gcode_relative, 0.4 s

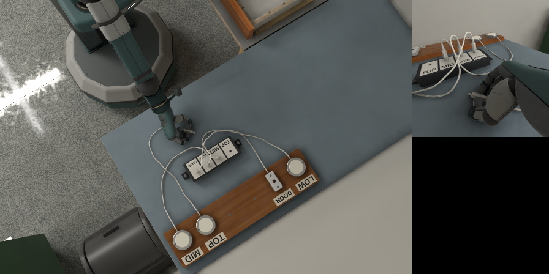R 670 26 -2, 49 51 -71, 71 -71 -3, 4, tips 18 29 105, 20 53 106, 7 44 71. Camera 898 -62 1394, -13 9 -99, 55 83 0

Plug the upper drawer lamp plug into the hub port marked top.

G91 G1 X-0.3 Y-0.2 Z3.6 A0.0 B0.0 C0.0 S0.0
M100 (thumb) 0.3 3.5 -0.4
M100 (index) 0.2 -4.2 -1.1
M100 (middle) 0.0 0.3 -4.2
